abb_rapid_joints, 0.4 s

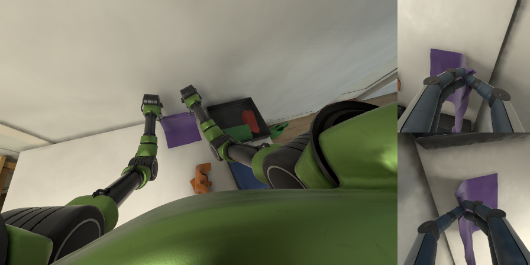R joints -14 23 76 -11 -68 -162, 637 -101 170, -13 -1 -99, -99 6 13, 0, tips 0 -9 145, 12 6 146, -12 6 146. L joints -13 23 77 -10 -69 -162, 635 109 169, -13 0 -99, 99 7 -13, 0, tips 0 10 145, 12 -4 147, -12 -4 146. Torso joints 771. Base. Camera 96 -16 955, 42 -12 -90, -26 -97 0
T_ROB_R: MoveAbsJ [-13.8,23.4,75.9,-10.5,-68.3,-162.1], vmax, fine, tool0;
T_ROB_R: g_MoveTo 0.0;
T_ROB_R: Set_thumb [0.0,-8.7,144.6];
T_ROB_R: Set_index [11.5,6.0,146.2];
T_ROB_R: Set_middle [-11.5,6.5,145.7];
T_ROB_L: MoveAbsJ [-13.0,22.9,76.7,-10.3,-68.7,-162.0], vmax, fine, tool0;
T_ROB_L: g_MoveTo 0.0;
T_ROB_L: Set_thumb [0.0,10.0,144.9];
T_ROB_L: Set_index [11.5,-4.4,146.7];
T_ROB_L: Set_middle [-11.5,-3.7,146.5];
Set_torso [770.7];
Set_base [0.0,0.0,0.0];

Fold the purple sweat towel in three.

T_ROB_R: MoveAbsJ [-13.3,25.4,70.8,-10.1,-65.7,-162.0], vmax, fine, tool0;
T_ROB_R: Set_thumb [0.0,13.2,132.5];
T_ROB_R: Set_index [11.5,-11.5,137.6];
T_ROB_R: Set_middle [-11.5,-10.5,137.4];
T_ROB_L: MoveAbsJ [-12.6,24.6,72.0,-10.3,-66.0,-161.8], vmax, fine, tool0;
T_ROB_L: Set_thumb [0.0,-13.0,132.9];
T_ROB_L: Set_index [11.5,13.8,137.4];
T_ROB_L: Set_middle [-11.5,14.1,137.3];
Set_base [0.0,0.1,0.0];
